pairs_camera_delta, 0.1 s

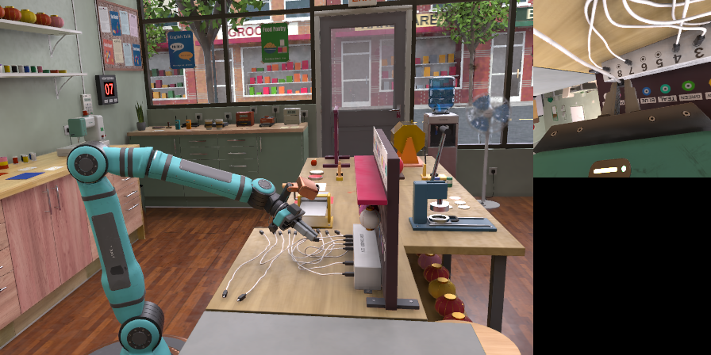R 145 185 1448, 74 58 -34, 52 -17 84, 10. Camera 611, -4 -98 -22

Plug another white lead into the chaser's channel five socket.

position x=+54 y=+23 z=+33 rotation rx=-4.4 ry=-11.8 rz=+0.8 grip=-10
